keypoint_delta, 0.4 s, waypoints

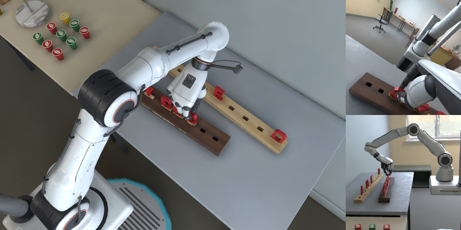R 46 910 445, 3 100 -8, -64 -4 -77, 0, tips 22 51 176, 24 79 178, 9 64 89, -15 61 79, -31 59 72. Base. Camera 1035, -2 90 43, 100 2 0

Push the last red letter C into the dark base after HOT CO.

R501509500499501499499501499t503512497i501489497m500500500r500500500l501500500 B500500500
